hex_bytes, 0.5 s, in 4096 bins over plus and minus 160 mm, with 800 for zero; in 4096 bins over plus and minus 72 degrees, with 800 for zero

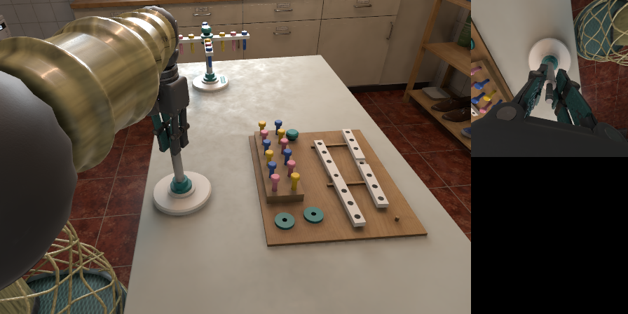R -145 413 588, 0 100 0, -89 0 45, 19. Base. Camera 573, -2 62 79, 100 2 0

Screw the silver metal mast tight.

8007FE7FC8027FFD82FFF800800800
